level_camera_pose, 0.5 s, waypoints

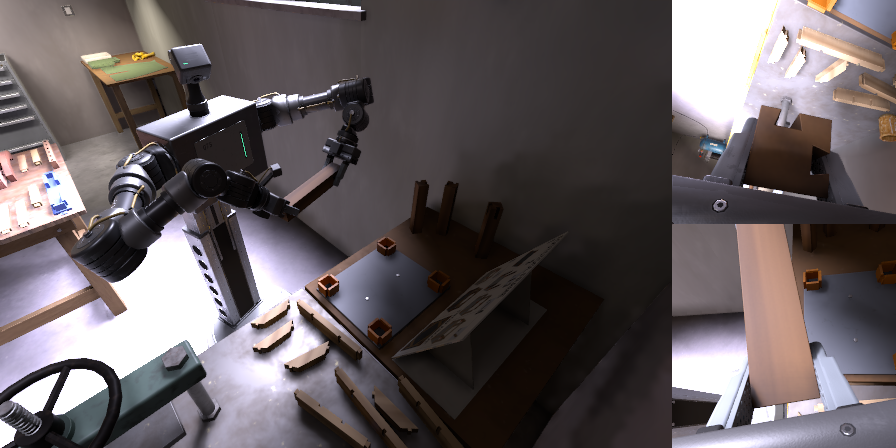R -160 560 772, 43 70 57, 79 2 -62, 44. L -42 557 916, -42 76 -49, 78 3 -63, 44. Base. Camera 1801, -3 63 78, 100 4 0
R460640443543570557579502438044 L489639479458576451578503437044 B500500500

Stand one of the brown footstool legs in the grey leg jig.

R460640443543570557579502438070 L489639479458577451578503437034
